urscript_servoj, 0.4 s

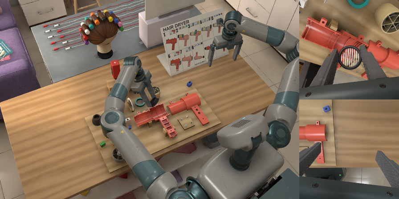R joints 115 66 -96 103 -77 104 -123, 539 -446 280, 0 0 -100, -34 -94 0, 128. L joints 89 4 -88 58 -69 93 -95, 642 -71 131, -33 -19 -92, 50 -87 0, 50. Torso joints 656. Base. Camera -149 546 1502, 47 -36 -80, -61 -80 0
servoj([2.0088, 1.1509, -1.6841, 1.7922, -1.3379, 1.8070, -2.1410]) # right
rq_move(0) # right
servoj([1.5608, 0.0642, -1.5446, 1.0108, -1.2041, 1.6224, -1.6601]) # left
rq_move(156) # left
set_torso([0.656])
set_base([0.000, 0.000, 0.0000])

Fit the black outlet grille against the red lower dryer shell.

servoj([1.4694, 0.2720, -1.4580, 1.1419, -1.0730, 1.5281, -1.4507]) # left
rq_move(169) # left
